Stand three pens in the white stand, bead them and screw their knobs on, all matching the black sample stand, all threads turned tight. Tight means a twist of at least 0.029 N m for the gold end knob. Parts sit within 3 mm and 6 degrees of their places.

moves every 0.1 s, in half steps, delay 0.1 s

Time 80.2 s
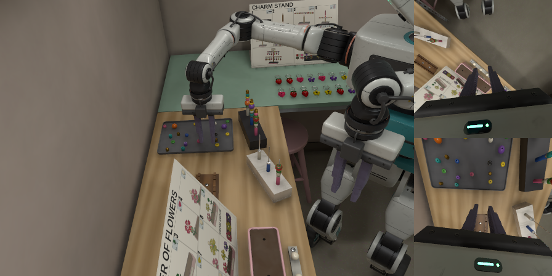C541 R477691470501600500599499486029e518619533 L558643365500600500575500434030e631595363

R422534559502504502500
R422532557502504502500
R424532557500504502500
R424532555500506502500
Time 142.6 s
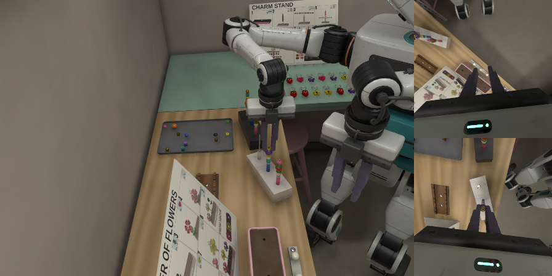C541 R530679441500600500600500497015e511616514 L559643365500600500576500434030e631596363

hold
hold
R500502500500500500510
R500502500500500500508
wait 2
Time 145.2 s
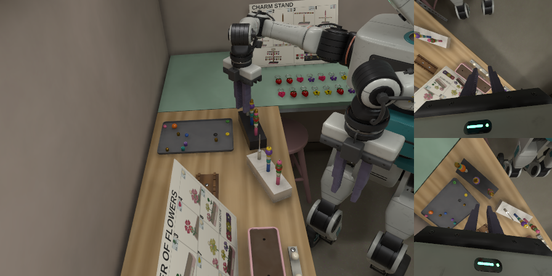C541 R512672488500600499558499419023e536630555 L559643365500600500575500434030e631595363

R476550561502536500500e547522534
R476562559502536500500
R476568561502536500500
R476568565500536502500
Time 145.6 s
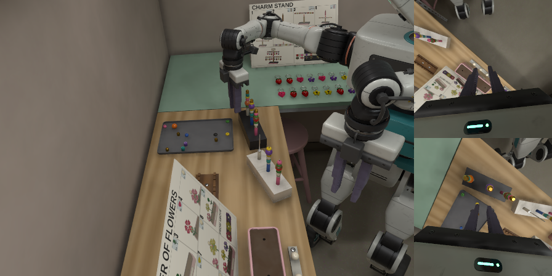C541 R506685501501600500534499406023e546633563 L559643365500600500576500434030e631595363

R476568565500538502500
R476568563500538500500e539514518
R476564559502534500500e533514515
R482552547502526502500
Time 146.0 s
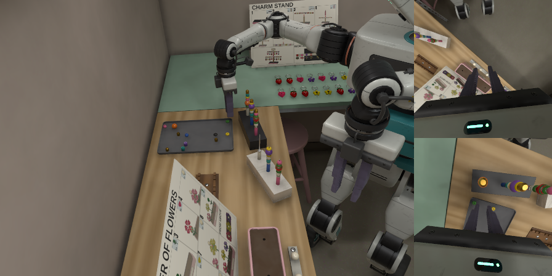C541 R501700515501600500506500400023e555636567 L558643365500600500576500434030e631595363

R489536534500518502500
R493518518500510502500
hold
hold
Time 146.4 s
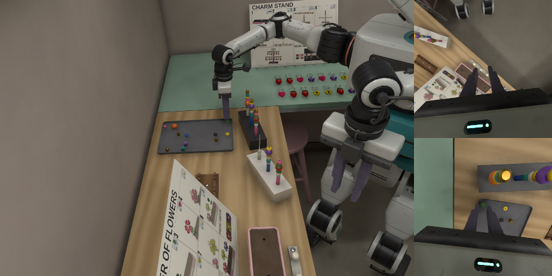C541 R499705520500600500497500400023e557636568 L559643365500600500576500434030e631595363

hold
hold
R502516498500500500477
R504532498
R504534498
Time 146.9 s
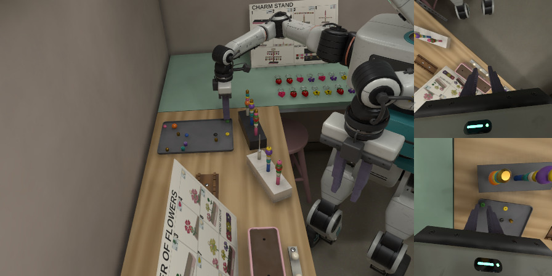C541 R500708520500600500497500400023e557636568 L559643365500600500576500434030e631595363

R502524500e498504498
R500512500e498504498
R498504498e498504498
R496504492
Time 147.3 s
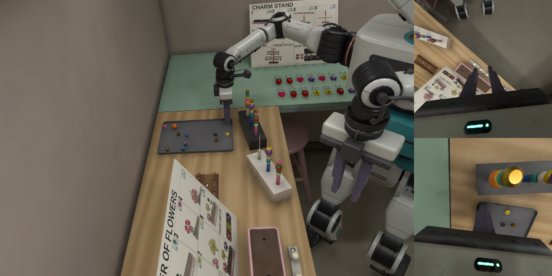C541 R500712520500600500497500400000e557636568 L559643365500600500575500434030e631595363

R495504486
R493504482
R493504482
R493504482
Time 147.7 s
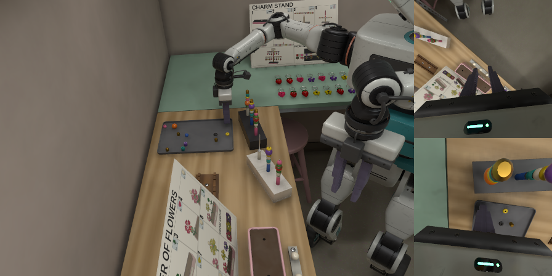C541 R499712517500600500497500400000e554636566 L559643365500600500575500434030e631595363

R493504484
R494504490
R498502496
R500496500
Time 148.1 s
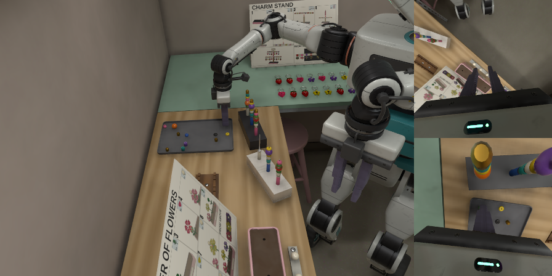C541 R498712514500600500497500400000e552635565 L559643365500600500576500434030e631595363

R500488500
R500482500
R500484500
hold
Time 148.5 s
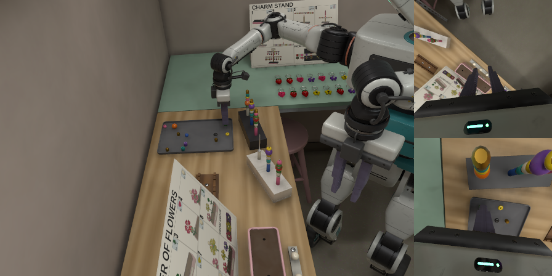C541 R498709514500600500497500400000e552635566 L559643365500600500576500434030e631595363

R500498500
hold
hold
R500500500500500500526
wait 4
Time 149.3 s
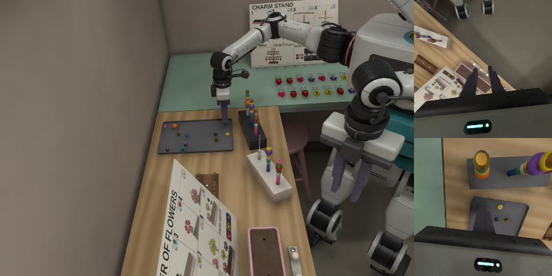C541 R498708514500600500497500400003e552635566 L559643365500600500575500434030e631595363

hold
hold
hold
R500496500
R500488500e502508500
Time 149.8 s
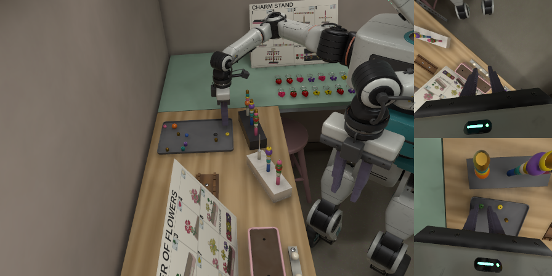C541 R498708514500600500497500400026e552635566 L558643365500600500575500434030e631595363

R500484504
R500486508
R502492508
hold
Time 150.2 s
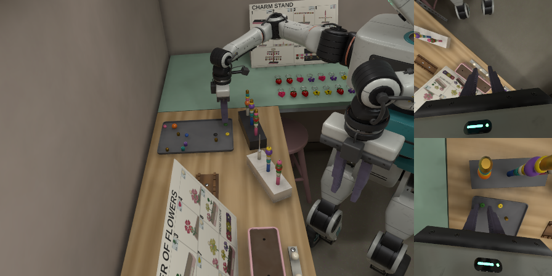C541 R498705515500600500497500400026e553636566 L559643365500600500576500434030e631596363

R500498502
hold
R500500500
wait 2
R500518500
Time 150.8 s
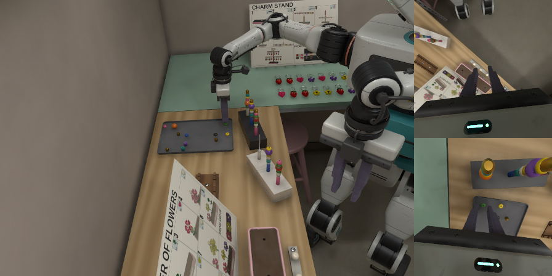C541 R498705516500600500497500400026e554636566 L559643365500600500575500434030e631596363

R500536500
R500538500
R500530500
R500516500500500500500
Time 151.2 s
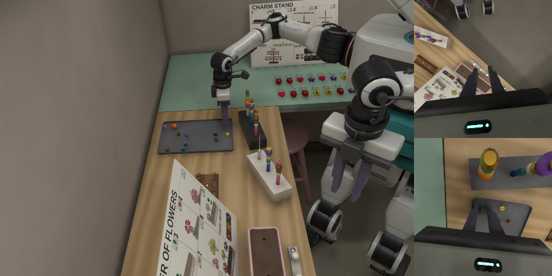C541 R498712516500600500498500400026e553635566 L558643365500600500575500434030e631596363

hold
R500500500
hold
hold
R500500500500500500474
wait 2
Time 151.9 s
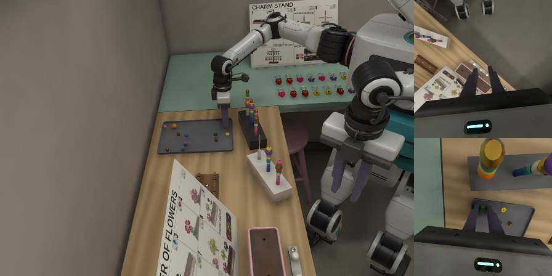C541 R498713516500600500498500400026e553635566 L559643365500600500576500434030e631596363

hold
hold
hold
R500488498
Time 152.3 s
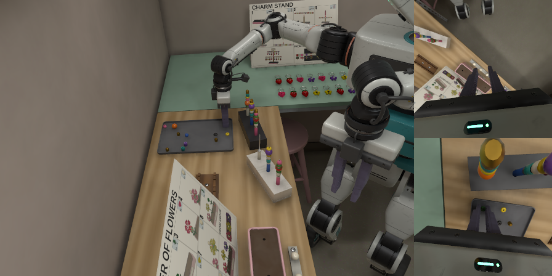C541 R498713516500600500498500400015e553635566 L559643365500600500576500434030e631596363

R500466498e502504500
R509444484e498504498
R520430459e486498493
R528426437e469492485
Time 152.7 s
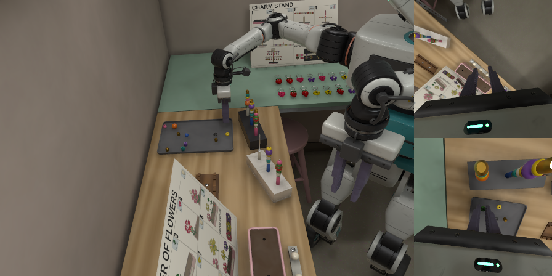C541 R500702511500600500497500400015e552636566 L559643365500600500576500434030e631596363

R533430425e459494478
R537436419
R539438417
R539438417
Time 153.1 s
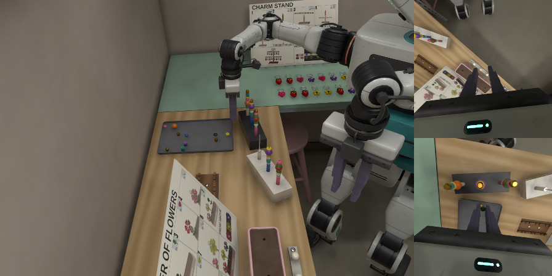C541 R507689496500600500497500400015e545634562 L559643365500600500575500434030e631595363

R537438417
R539444415
R541454410
R542466406
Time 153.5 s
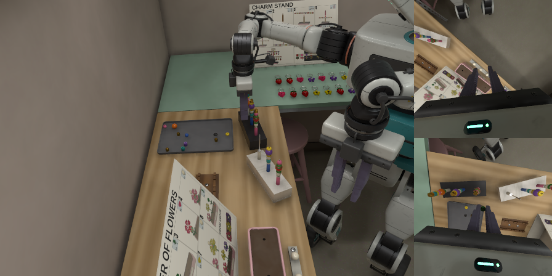C541 R516675475500600500498500400015e527625547 L559643365500600500575500434030e631595363

R544476404
R539484415
R528490437
R517494463e485480463
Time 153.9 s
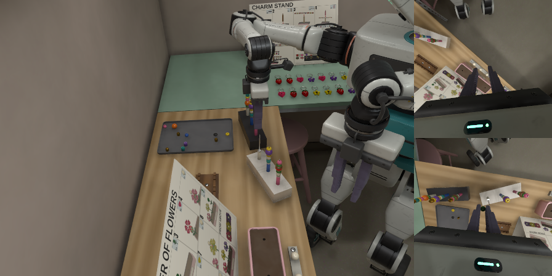C541 R525671457500600501498501400015e517617530 L559643365500600500576500434030e631595363

R507498486e497488486
Re502496502
hold
R500500500
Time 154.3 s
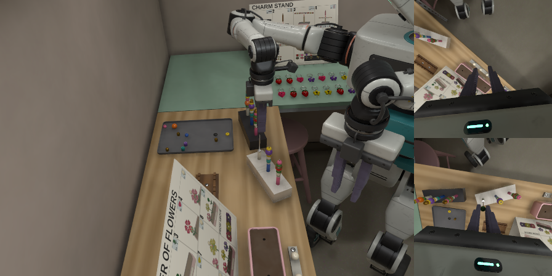C541 R526670455500600500497500400015e516616529 L559643365500600500576500434030e631595363

hold
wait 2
R496510498
R494522498
R496524498
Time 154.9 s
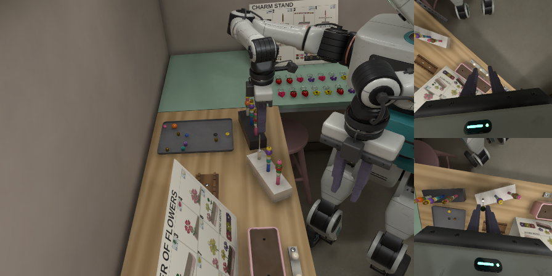C541 R525671455500600500498500400015e516616529 L559643365500600500576500434030e631595363

R498520500
R500518500
R500520500
R500528500
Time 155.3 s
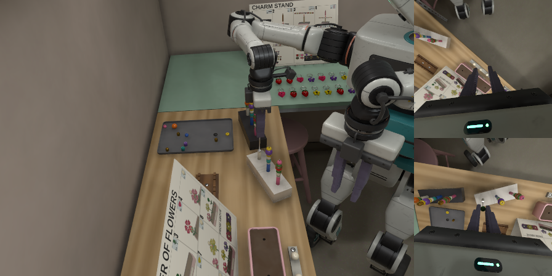C541 R525676455500600500498500400015e516617529 L559643365500600500575500434030e631595363

R498538502
R498544500
R500546500
R500544500
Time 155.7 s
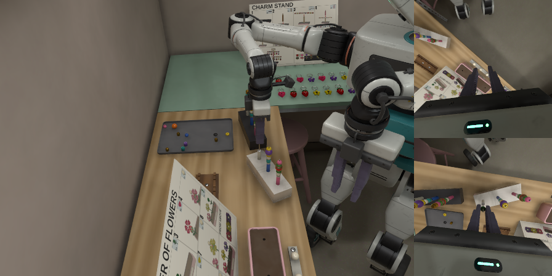C541 R525685455501600500498500400015e516620530 L558643365500600500575500434030e631595363

R500542500
R500530500
R500514500
hold
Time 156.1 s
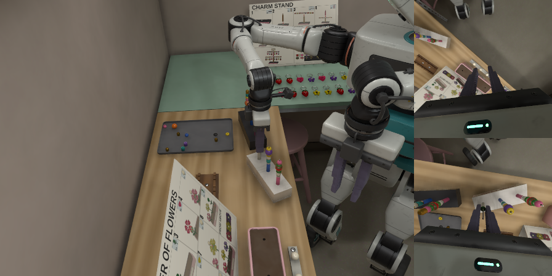C541 R525693455500600500498500400015e516621530 L558643365500600500575500434030e631595363

R500502500
hold
R500500500
hold
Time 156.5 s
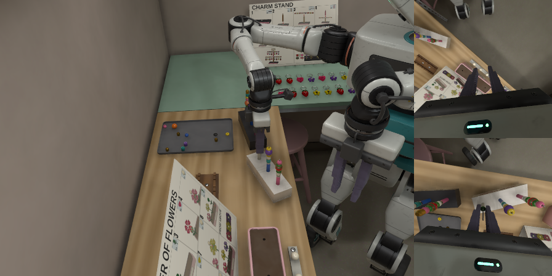C541 R525693455500600500498500400015e516621530 L559643365500600500576500434030e631595363

R500500500500500500518
R500500500
hold
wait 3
R500496500
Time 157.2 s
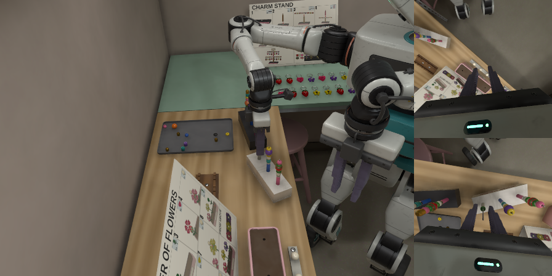C541 R525693455500600500498500400033e516621530 L559643365500600500576500434030e631595363

R500478500
R500454500
R500426500
R496412504
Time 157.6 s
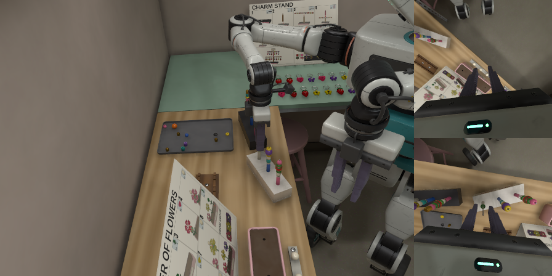C541 R525683455500600499497500400033e516620530 L558643365500600500576500434030e631596363

R475428519502492500500
R453458538502484500500
R436494550500480500500
R428520555500478500500
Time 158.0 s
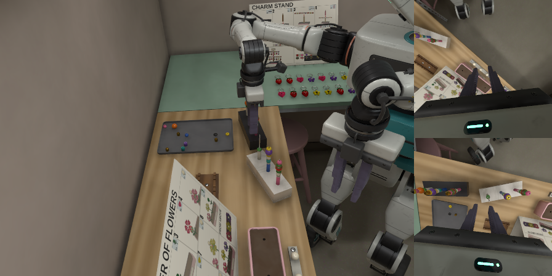C541 R516673462500600499508499400033e520620536 L559643365500600500575500434030e631596363

R424532559502476500500
R422536561502476500500
R422538563500474502500
R422538563500474502500
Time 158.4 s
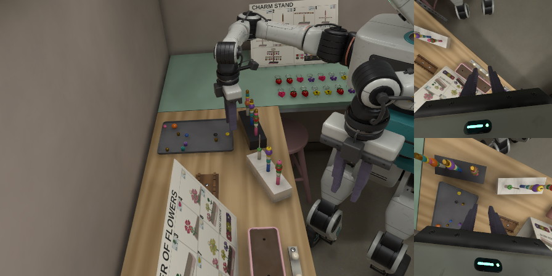C541 R499681475501600500526500403033e525624545 L558643365500600500576500434030e631596363

R422536561500476502500
R420536561500476502500
R420536561500474502500
R420536561500474502500
